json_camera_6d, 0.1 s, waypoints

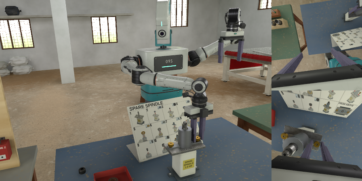R 292 224 1011, 4 96 29, 91 -15 39, 34. L 558 -181 1265, 4 96 29, -94 13 -31, 128. Base. Camera 689, -4 -96 -29
{"right": {"position": [0.292, 0.224, 1.011], "rotation": [-0.420, -0.246, 0.874, 0.907, -0.152, 0.393], "gripper": 0.034}, "left": {"position": [0.558, -0.181, 1.265], "rotation": [0.334, 0.259, -0.906, -0.942, 0.129, -0.310], "gripper": 0.128}, "base": [0.000, 0.000, 0.000]}

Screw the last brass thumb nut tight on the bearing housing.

{"right": {"position": [0.292, 0.224, 1.011], "rotation": [-0.428, -0.243, 0.870, 0.903, -0.155, 0.401], "gripper": 0.000}, "left": {"position": [0.558, -0.179, 1.264], "rotation": [0.334, 0.259, -0.906, -0.942, 0.130, -0.310], "gripper": 0.128}, "base": [0.000, 0.000, 0.000]}
